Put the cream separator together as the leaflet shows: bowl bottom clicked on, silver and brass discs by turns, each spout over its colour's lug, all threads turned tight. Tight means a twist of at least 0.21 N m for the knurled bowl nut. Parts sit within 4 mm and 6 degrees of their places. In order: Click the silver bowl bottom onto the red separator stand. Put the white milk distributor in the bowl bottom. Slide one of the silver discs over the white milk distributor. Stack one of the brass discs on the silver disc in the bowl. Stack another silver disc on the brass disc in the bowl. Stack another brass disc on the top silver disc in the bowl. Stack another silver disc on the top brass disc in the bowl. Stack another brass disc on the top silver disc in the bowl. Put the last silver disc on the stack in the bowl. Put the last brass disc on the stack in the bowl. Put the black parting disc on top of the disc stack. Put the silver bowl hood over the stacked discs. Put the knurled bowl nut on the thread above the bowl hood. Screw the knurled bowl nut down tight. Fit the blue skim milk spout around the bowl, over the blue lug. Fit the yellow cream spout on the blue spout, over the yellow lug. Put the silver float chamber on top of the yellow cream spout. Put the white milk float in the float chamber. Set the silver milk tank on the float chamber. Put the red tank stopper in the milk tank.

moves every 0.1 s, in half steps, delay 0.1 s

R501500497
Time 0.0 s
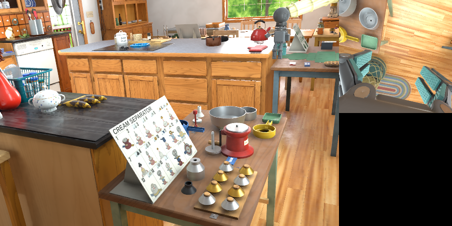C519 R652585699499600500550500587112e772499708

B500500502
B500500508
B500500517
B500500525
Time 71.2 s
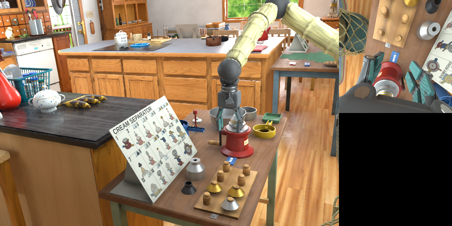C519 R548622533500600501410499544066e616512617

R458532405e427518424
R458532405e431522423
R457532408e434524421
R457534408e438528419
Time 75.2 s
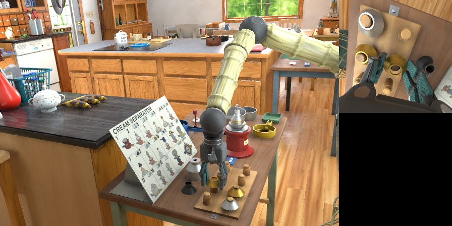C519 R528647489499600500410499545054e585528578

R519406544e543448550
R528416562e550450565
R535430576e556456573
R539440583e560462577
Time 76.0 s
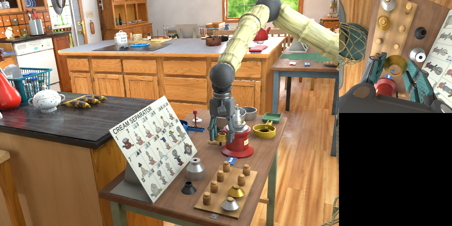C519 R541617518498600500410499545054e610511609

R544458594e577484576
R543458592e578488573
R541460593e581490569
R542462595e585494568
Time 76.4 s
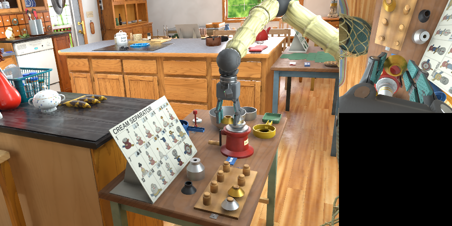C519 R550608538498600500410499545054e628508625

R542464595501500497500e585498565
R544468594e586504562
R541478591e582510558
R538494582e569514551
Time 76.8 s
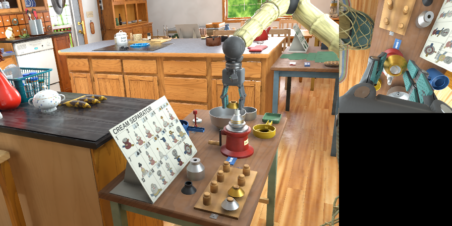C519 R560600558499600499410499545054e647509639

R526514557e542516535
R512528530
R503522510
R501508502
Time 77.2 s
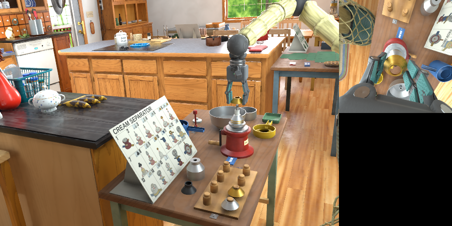C519 R564604569499600500410500544054e652512644

hold
R500500500
R498504501
R500524500
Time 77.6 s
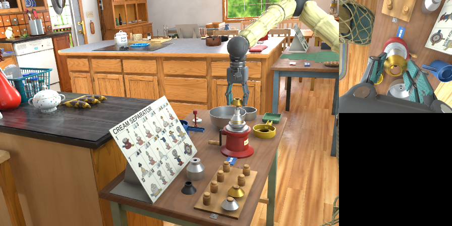C519 R564604569499600500410499545054e652512644

R500546500
R499558498e480524505
R499558498e479526508
R502552499
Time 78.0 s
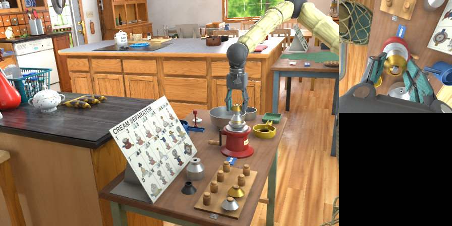C519 R564614569500600500411500545054e648516644

R502540499
R500522500
hold
R500500500
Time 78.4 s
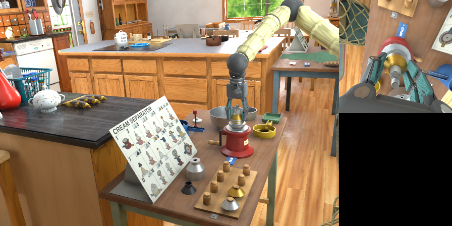C519 R564621569499600500410500545054e646517645

hold
R499500498500500500512
hold
hold
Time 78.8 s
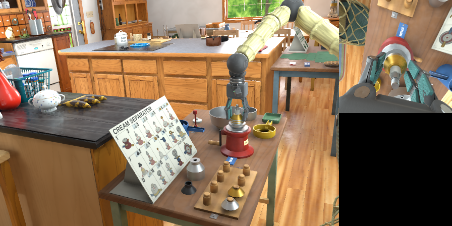C519 R564621569499600500411499545066e646517645

R500500500
R499496498
R498474492
R496454478e504480489
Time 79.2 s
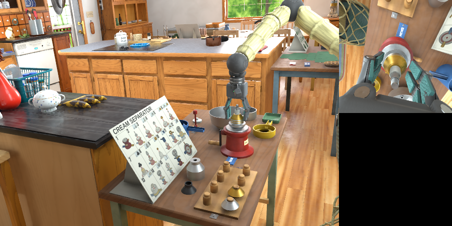C519 R564619568500600500411500545066e646516644

R487460446e474478470
R479480417e442478450
R474504401e425482439
R474516397e419490435
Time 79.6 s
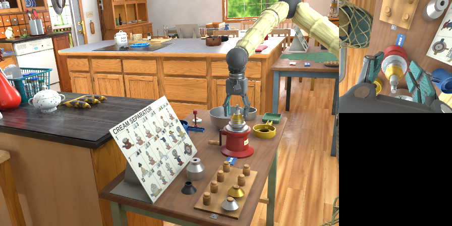C519 R560614553500600500410499545066e636512635

R475522399e420496432
R476524401e424498431
R475528399e424504428
R473526400e426506427
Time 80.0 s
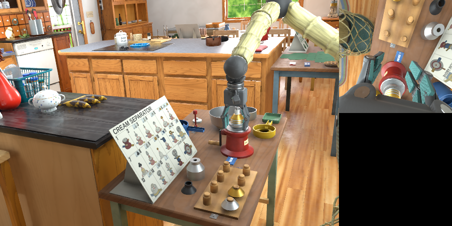C519 R555619531500600500411500545066e619511619

R474526401e429508424
R474526401e433510424
R476526401e436514420
R476526401e441516417
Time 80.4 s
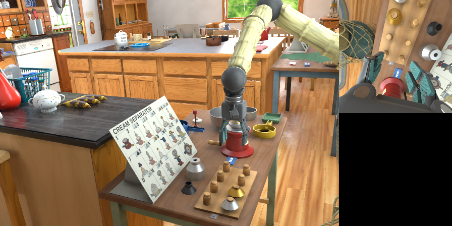C519 R549625510500600500410500545066e604513602

R476526401e443518416
R476526401e447520415
R473526400e450522413
R474528401e453528414
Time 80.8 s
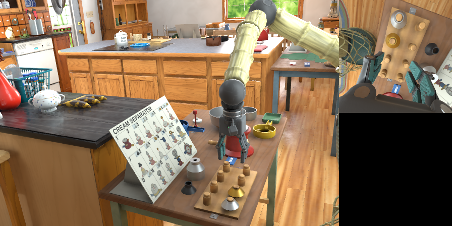C519 R543631488500600500410500545066e592517583

R475532403e456532415
R476538407e460534415
R479544417e466536421
R482550431e469538433
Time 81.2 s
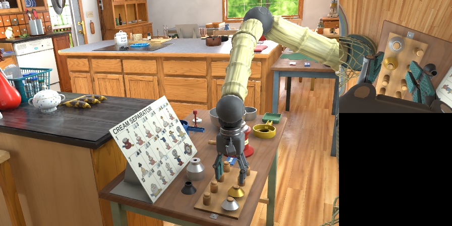C519 R538639468500600500410500545066e583525565

R489548459e478534455
R496542482e487524478
R498524496e494512492
Re497504499
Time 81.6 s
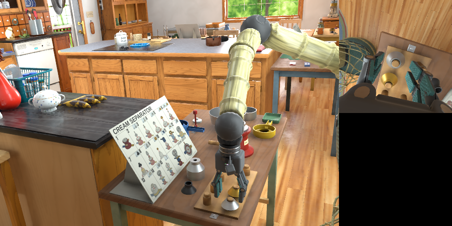C519 R537647462500600500410500545066e580530558

R500500500501500502500
hold
R500502500
R500518500
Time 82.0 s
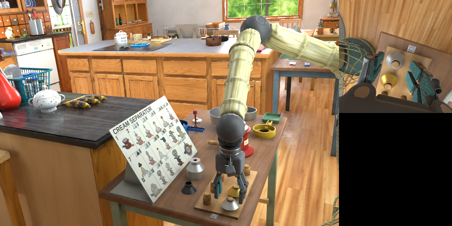C519 R537647462499600500410499545066e580530558

R500536500
R500540500e489524496
R500532500
R501518502
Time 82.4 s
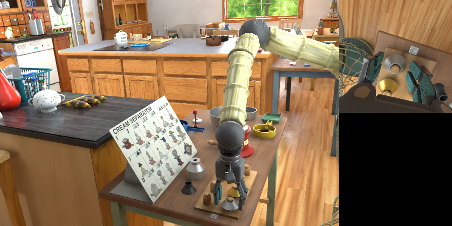C519 R537655462500600500410499545066e578534556

hold
hold
R500498500500500500485
hold
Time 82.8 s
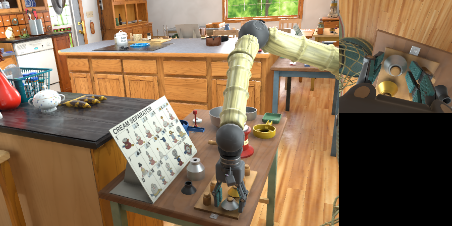C519 R537655462499600500410499545062e578535556

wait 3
R500500500500500500496
hold
hold
R500470500
R501438502
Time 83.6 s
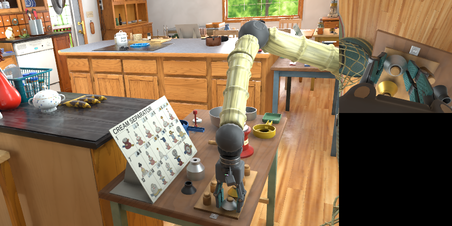C519 R537655462500600500410499545054e578533557

R504414512e523456529
R508408525e527454542
R511412546e533452557
R517420565e537452571
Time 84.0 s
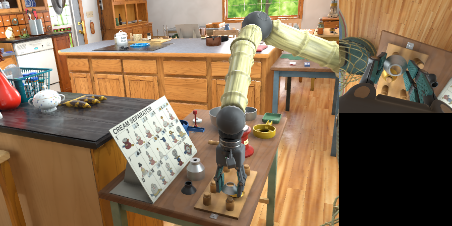C519 R538637466499600500410499545054e585523565

R522436581e542458580
R522446590e544464585
R523458596e546472589
R524462599e550474589
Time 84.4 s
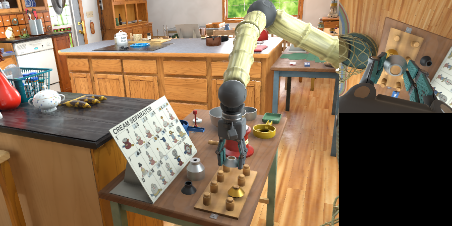C519 R542623483499600500410499545054e594514583

R524466599e552478588
R524468599e556482586
R524468599e559484584
R527468600e564488584
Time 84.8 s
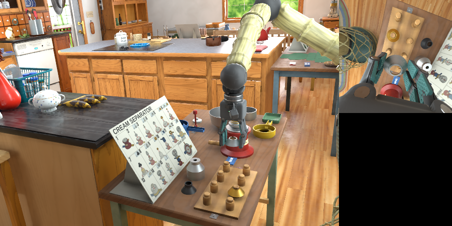C519 R548616505499600500410499545054e607510602

R527466600e567490583
R524468599e570492579
R524468599e571494576
R524468599e575498575
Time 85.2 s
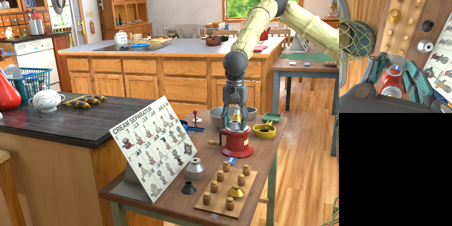C519 R553609526499600500410499545054e622508619

R524468599e577500571
R524468599e578504568
R525470601e579506566
R525476601e579512561
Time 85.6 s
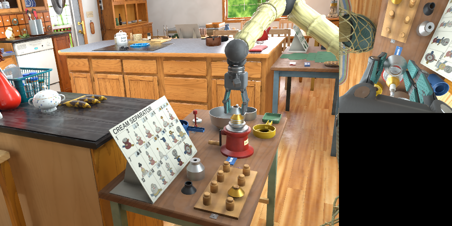C519 R559602547499600500410499544054e639509634

R523490596
R521504583
R514520556
R508530530
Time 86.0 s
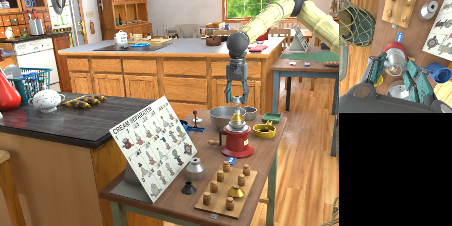C519 R564600566499600500411499545054e652512644

R502524513e499516512
R499508503500500500500e499512507
R500500500e499504503
hold
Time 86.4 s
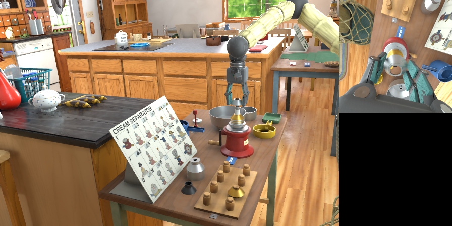C519 R564604569499600500411499545054e652515645

R499504498
R500524500
R500544500
R500554500
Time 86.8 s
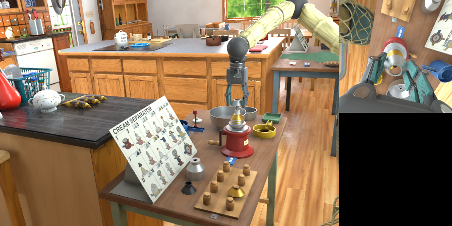C519 R564607569499600500411499545054e650516646

R500554500e482524504
R502548499
R500538500
R499520498
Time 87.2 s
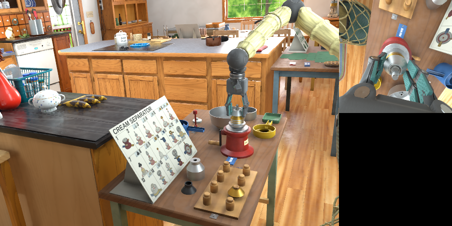C519 R564619569499600500410499545054e647520646

hold
hold
hold
R500500500500500500512
